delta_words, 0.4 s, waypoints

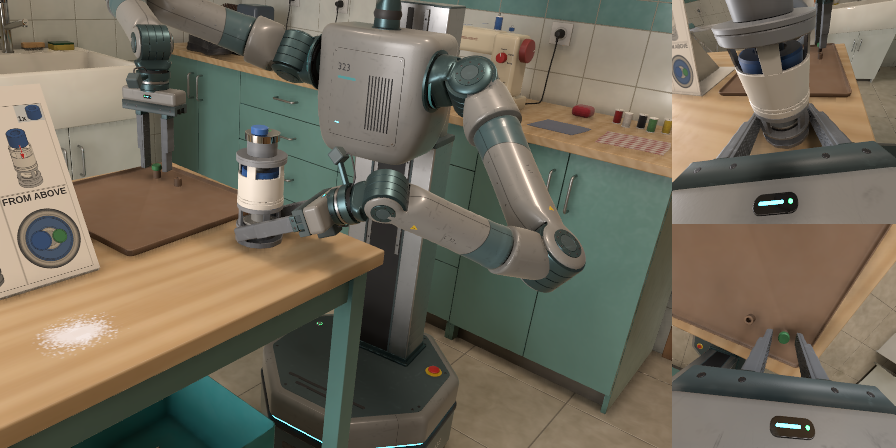R -362 437 1318, 0 100 0, -94 0 33, 42. L -110 447 1040, -84 41 35, 38 0 92, 83. Base. Camera 473, 3 38 92, 100 -8 0

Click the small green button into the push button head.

R up 6 tipaway 0 close 42 L right 0 tipaway 0 close 10 B500500500
